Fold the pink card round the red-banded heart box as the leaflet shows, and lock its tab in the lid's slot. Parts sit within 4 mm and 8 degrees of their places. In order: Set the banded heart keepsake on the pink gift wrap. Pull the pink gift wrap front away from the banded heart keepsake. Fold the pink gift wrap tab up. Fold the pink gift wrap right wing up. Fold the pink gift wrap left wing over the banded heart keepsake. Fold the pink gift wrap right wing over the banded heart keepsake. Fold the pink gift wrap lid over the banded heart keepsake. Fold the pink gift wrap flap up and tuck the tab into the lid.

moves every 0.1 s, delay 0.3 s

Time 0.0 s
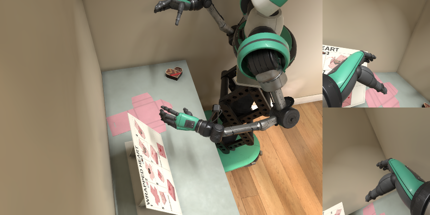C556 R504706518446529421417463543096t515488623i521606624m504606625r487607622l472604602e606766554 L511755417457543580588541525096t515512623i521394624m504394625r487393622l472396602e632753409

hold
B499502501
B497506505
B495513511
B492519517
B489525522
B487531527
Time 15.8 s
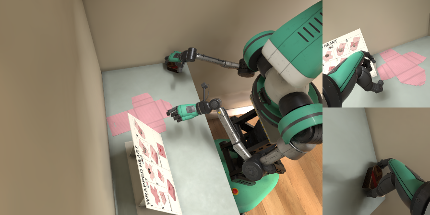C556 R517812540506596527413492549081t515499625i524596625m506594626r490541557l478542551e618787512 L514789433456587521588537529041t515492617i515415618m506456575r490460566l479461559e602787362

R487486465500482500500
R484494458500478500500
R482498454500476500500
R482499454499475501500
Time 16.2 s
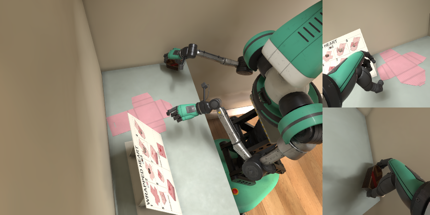C556 R514803533503596528408491539081t516498625i524596625m506594626r490542556l478542551e615785515 L514788433456587521588537529041t515492617i515415618m506456575r490460566l479461559e602786362

R482499454499475501500
R482499454499475500500
R482498454499476500500t500520501m501494500r500501500
R482498454499476501500
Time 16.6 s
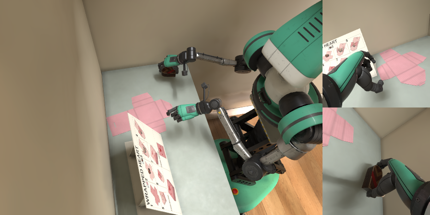C556 R506802515493596527401492506081t516498625i524596625m506594626r490542556l478542551e612784517 L514789433456587521588537529041t515492617i515415618m506456575r490460566l479461559e602786362

R482499454499476501500
R482499454499475501500
R482498454499475501500
R482498454499475501500
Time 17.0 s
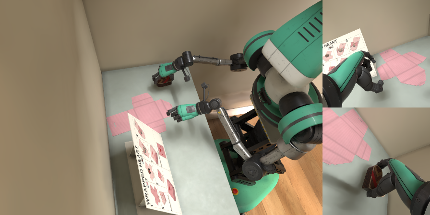C556 R499802496485596523404492472081t515499625i524596625m506594626r490543556l478542551e603783518 L514789433456587521588537529041t515492617i515415618m506456575r490460566l479461559e602786362

R481498454499476501500
R481498454499476500500
R482498454499475500500
R482499455499476501500
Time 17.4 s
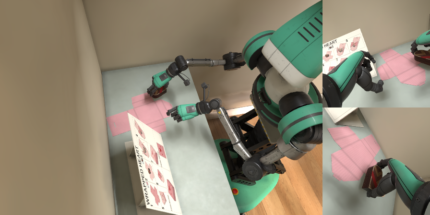C556 R491802477478596517420492441081t515499625i524596625m506594626r490543556l478542551e591780516 L514788433456587521588537529041t515492617i515415618m506456575r490460566l479461559e602786362

R483503459499478501500
R486508465499482501500
R492514479499489501500
R497518491
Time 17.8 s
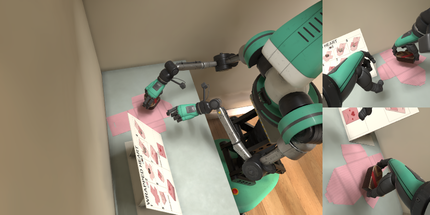C556 R483802459474596508444492417081t515499625i524596625m506594626r490543556l478542551e578777509 L514789433456587521588537529041t515492617i515415618m506456575r490460566l479461559e602786362

R500513499
hold
R500500500500500500500
hold
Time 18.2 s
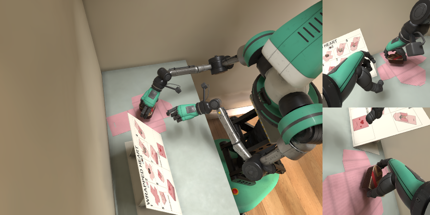C556 R480808452473596504456492411081t515499625i524596625m506594626r490543556l478542551e576777506 L514789433456587521588537529041t515492617i515415618m506456575r490460566l479461559e602786362

hold
hold
R500502501
R500504501
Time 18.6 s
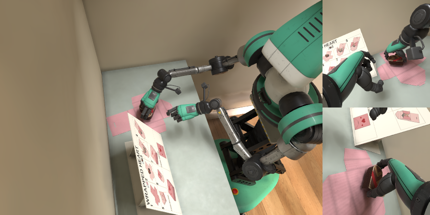C556 R480809452473596504456492411081t515499625i524596625m506594626r490543556l478542551e576777506 L514789433456587521588537529041t515492617i515415618m506456575r490460566l479461559e602786362

R500505501501499500500
R499505501
R499505501
R500506501
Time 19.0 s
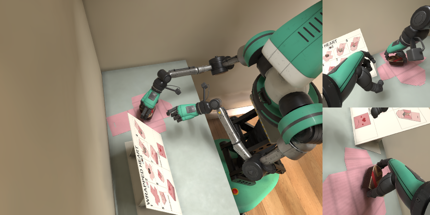C556 R480810452473596505456492410081t515499625i524596625m506594626r490543556l478542551e576777506 L514789433456587521588537529041t515492617i515415618m506456575r490460566l479461559e602786362

R500506500
R500506500
R500505500
R500505500
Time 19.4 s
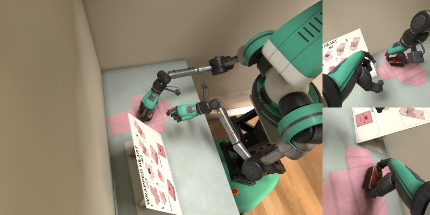C556 R479813452473596505457492410081t515499625i524596625m506594626r490543556l478542551e576778505 L514789433456587521588537529041t515492617i515415618m506456575r490460566l479461559e602786362

R500505500
R500499500t502519501i498484501m501493500
hold
hold
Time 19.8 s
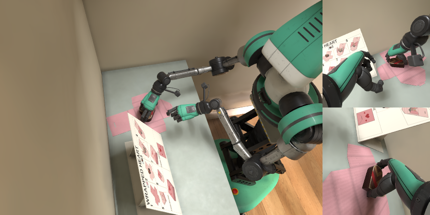C556 R479814452473596505457492410081t514498625i524596625m506594626r490543556l478542551e576778505 L514788433456587521588537529041t515492617i515415618m506456575r490460566l479461559e602786362

hold
hold
hold
Rt501518501i498486501m501495500
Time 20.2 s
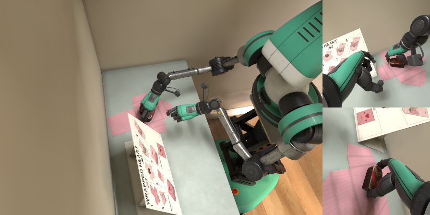C556 R479814452473596505457492410081t515498625i524595625m506594626r490543556l478542551e576778505 L514789433456587521588537529041t515492617i515415618m506456575r490460566l479461559e602786362

Rt500508501i499494501m500498500
Rt500499500i500501500m500501500
Rt500499500
Rt500499500i500502500m500502500
Rt500498500i500502500m500502500
Rt500497500i500504500m500504500
Rt500492498i500507499m500510499r500499502l500498504
Ri500507499r500498506l500499503
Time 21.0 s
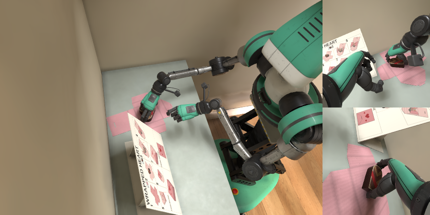C556 R479814452473596505457492410087t515495625i524598625m506596626r490543556l478542551e576778505 L514789433456587521588537529041t515492617i515415618m506456575r490460566l479461559e602786362

Rr500499504l501498506
Rt500499500i499501500m500502500
Rr500500502l500500503
Rl500500502
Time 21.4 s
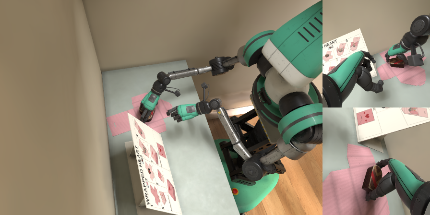C556 R479814452473596505457492410096t515488623i524607624m506605625r490541561l478540554e576778505 L514789433456587521588537529041t515492617i515415618m506456575r490460566l479461559e602786362

Rr500500502
Rr500500502
Rr500500502l501500501
Rr500500502l501500501
hold
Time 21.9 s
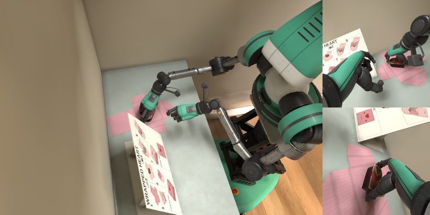C556 R479814452473596505457492410096t515488623i523606624m506606625r490541564l479539559e576778505 L514789433456587521588537529041t515492617i515415618m506456575r490460566l479461559e602786362

Rr500499501
R502493500r500499501
R504485500
R505478499
R506474499
R506470499
R506468499500500499500
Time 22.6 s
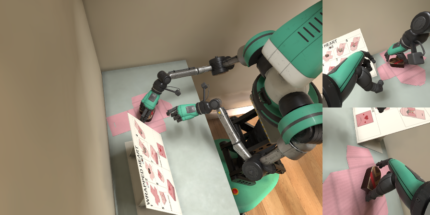C556 R480810452473596505457492410096t515488623i523606624m506606625r490540566l479539559e576777506 L514789433456587521588537529041t515492617i515415618m506456575r490460566l479461559e602786362

R504476499
hold
R500498500
hold
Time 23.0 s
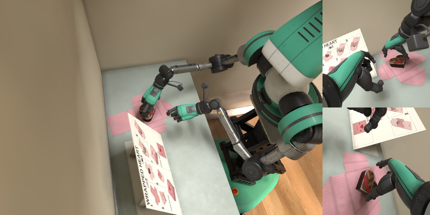C556 R482798452473596505456492410096t515488623i523606624m506606625r490540566l479539559e575775508 L514789433456587521588537529041t515492617i515415618m506456575r490460566l479461559e602786362

hold
Rm500497500
Ri497500500m499481498
Ri494500500m499453483
Ri493500500m500444459
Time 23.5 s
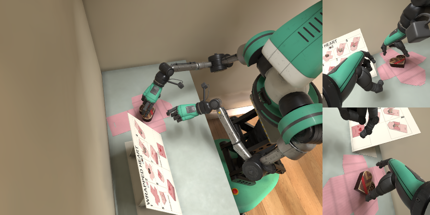C556 R483797452474596505456493410096t515488623i523606624m506606625r490540566l479539559e574775508 L514789433456587521588537529041t515492617i515415618m506456575r490460566l479461559e602786362

Ri495500500m501460454
Rm501484467
Ri499500500
hold
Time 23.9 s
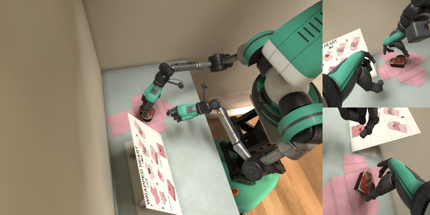C556 R483797452474596505456493410073t515488623i516606624m505547588r490540566l479539559e574775508 L514789433456587521588537529041t515492617i515415618m506456575r490460566l479461559e602786362

Rt500501500i499494502m500500499 L500500500
R501501512494502500500t500506501i499488502 L493506506495504501500
R503502529485504501500t500511501i500488501 L483513515488509503500
R504504542478506501500t500513500i500489497 L476519521484512505500
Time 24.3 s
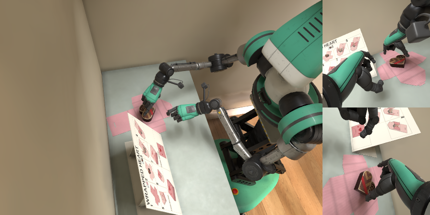C556 R483797452474596505456493410070t515489623i515605624m506543575r490540566l479539559e574775508 L514789433456587521588537529041t515492617i515415618m506456575r490460566l479461559e602786362

R505505545476507501500t500512496i500491492 L475520523483513505500
R505507545477507500500t500509494i500495494 L477522520485512505500
R505510542478506500500t500505493i500498495 L480523516487510504500
R503517531483505500500t500503502i500497501m500500499 L486525511492507503500
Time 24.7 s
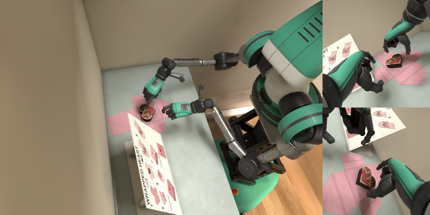C556 R484798465472594482451469419047t515503623i515588622m506544575r490540566l479539559e586778515 L506796440453588510588546508041t515492617i515415618m506456575r490460566l479461559e595783365

R501524516490503500500t502500499i500499499 L492524506e496497504
R500525504496501500500t501500499 L496522502
R499522499t498500496 L498518500500500500500
R500519498t498500498i500501500 L500516500
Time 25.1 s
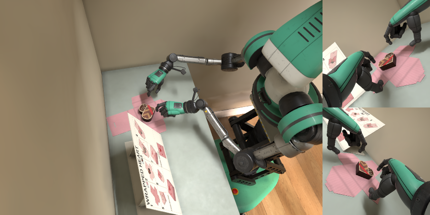C556 R486804476469587462446451432041t516508621i515584619m506544574r490540566l479539559e594782515 L500805445451587504587550493041t515492617i515415618m506456575r490460566l479461559e591781368

R500515499 L500513500
R501510500 L500509500
hold
hold
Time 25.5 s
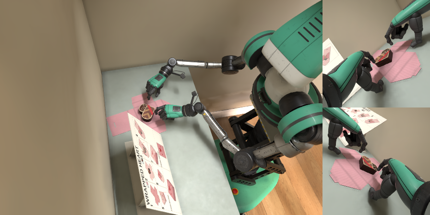C556 R486813476469587461446450432041t515508617i515585618m506544574r490540566l479539559e594783512 L499812445451587504587550493041t515492617i515415618m506456575r490460566l479461559e592781369

hold
Rt501497501
Lt500501501
hold
Rt501496501
Rt501496500
hold
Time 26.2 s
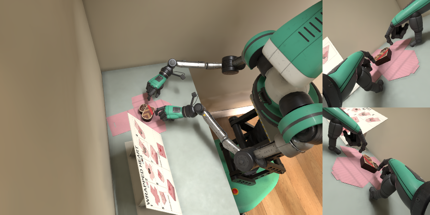C556 R486813476469587461446450432039t515510617i515585618m506544574r490540566l479539559e594783512 L499813445451587504587550493041t515491617i515415618m506456575r490460566l479461559e592781369

Rt501495500
R500502499
R502501495 L496501502t500502500
R505501489t501495501 L492502506t499502500
R506501487 L492502509
R504501490 L495502508e492495505
R502502494 L497502505t502502500e493495500
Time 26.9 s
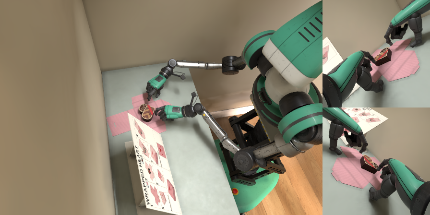C556 R486813475469587461446450432041t514508617i515585618m506544574r490540566l479539559e595784512 L498813446451587504587549493041t514491617i515415618m506456575r490460566l479461559e591781371

hold
Rt502498500 Lt503502500
R501503499t503499500 Lt504503501
hold
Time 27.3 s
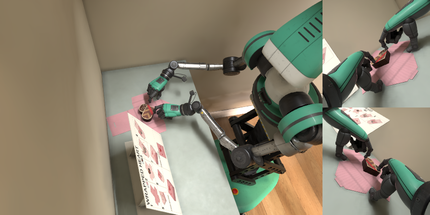C556 R487812472469587462446450432043t514506617i515585618m506544574r490540566l479539559e596784512 L497813448451587504587549493041t513491617i515415618m506456575r490460566l479461559e589779372

R501502498t503500500 L499501502
R502502496t504500500 L499502503t505503501e496497500
R503502497 L500502504500501501500e494495498
R505502499499501500500 L502502504t507502501e495496497
R508502501499502500500t506501501 L505502505501502500500e498498497
R513502503499504499500 L509502507501504500500t508502500
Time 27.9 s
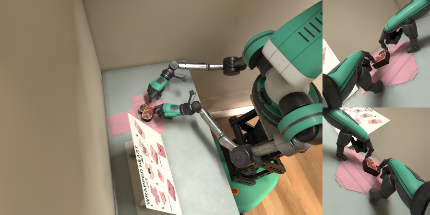C556 R488813472469587462446451432042t512507617i515585618m506544574r490540566l479539559e596784512 L497813448450587503586550492042t512492617i515415618m506456575r490460566l479461559e587778372

R519502506499506499500t508500500 L514502509501506500500t509503500
R524502509499507499500t508500500 L518502511501507500500t510502500
R528502510499508499500t509500500e537504501 L521502513501507500500
R530502511499509499500 L522502514501508500500t510502501
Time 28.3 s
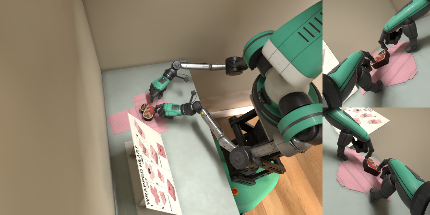C556 R492813474467587463443450435041t512509617i515585618m506544574r490540566l479539559e602785513 L499813449451587506586550487041t512491617i515415618m506456575r490460566l479461559e587778369

R532502511499509500500t509500500 L523501515501509500500t510502500
R532502511499509500500 L523502515502509500500t511502500
R531502510499509499500t509499499 L523502516502509500500t511502500
R530502510499509499500t509499499 L522501515502509500500e502501494
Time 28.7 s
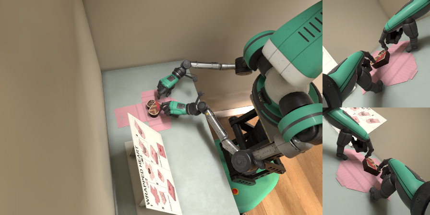C556 R503813479462587467436450442040t513509617i515585618m506544574r490540566l479539559e618786514 L508813454452587511584549477041t513492617i515415618m506456575r490460566l479461559e590779365

R527502509499509499500 L520501515501508500500
R525502508499508499500t510499500 L518501514501507500500t512502500
R520501505499506499500 L516502512501506500500
R516501503499505499500 L513502510502505500500
